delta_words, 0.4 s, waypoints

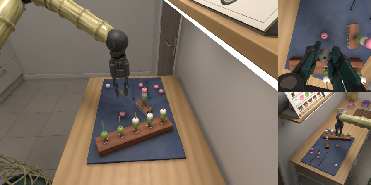R -83 447 627, 1 100 0, 99 -1 15, 26. Base. Camera 647, 0 59 80, 100 0 0

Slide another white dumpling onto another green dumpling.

R right 6 up 38 near 159 tipaway 0 close 6 B500500500
